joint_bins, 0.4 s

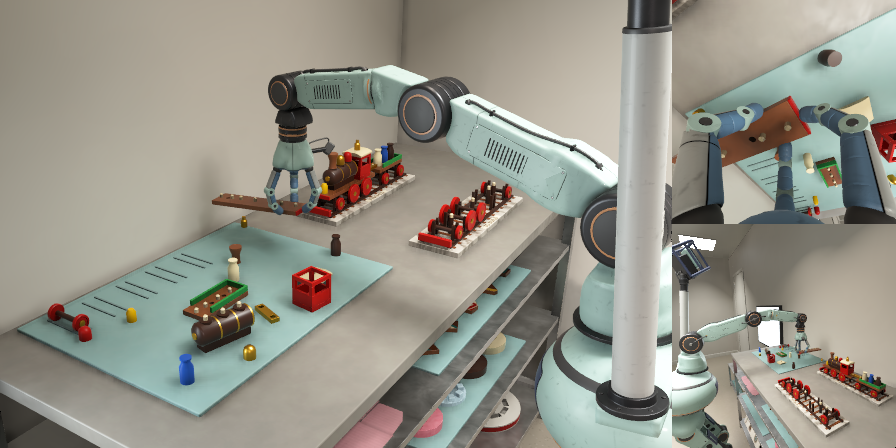R joints 8 60 32 1 81 -133, 677 -96 115, 0 0 -100, -58 82 0, 50, tips 0 -35 146, 24 14 144, -31 20 146. Torso joints 286. Base. Camera -187 1078 683, 50 -78 -39, -84 -54 1

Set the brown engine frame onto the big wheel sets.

130 113 127 128 141 133 63 128 128 128 128 128 128 127 127 128 128 128 128 128
